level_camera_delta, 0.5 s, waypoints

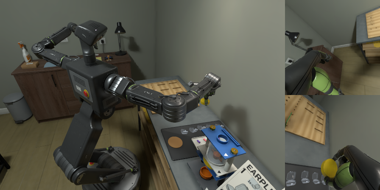R 368 580 809, 15 99 -2, 23 -2 97, 29, tips 15 17 124, 15 78 125, 6 44 63, -10 42 56, -22 41 51. L -458 430 1395, 0 100 0, -67 0 -74, 96, tips 15 12 123, 21 -106 124, 4 -106 125, -13 -107 122, -28 -104 102. Base. Camera 815, -1 55 84, 100 3 0

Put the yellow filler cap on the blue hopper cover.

R487465382500500500485t501514498i502485498m500500500r499500501l500500500 L499500500 B500500500
